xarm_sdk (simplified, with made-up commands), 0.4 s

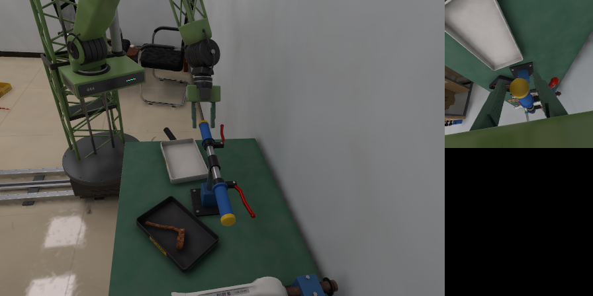R 832 67 159, 46 -28 -84, 52 85 0, 52. Camera 1390 -452 694, -52 58 -63, 68 73 12
arm.set_servo_cartesian([832.0, 67.3, 159.5, -179.8, 32.6, 148.7])
arm.set_gripper_position(425)

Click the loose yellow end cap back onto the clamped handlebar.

arm.set_servo_cartesian([826.1, 69.9, 159.2, -179.8, 32.5, 148.6])
arm.set_gripper_position(441)
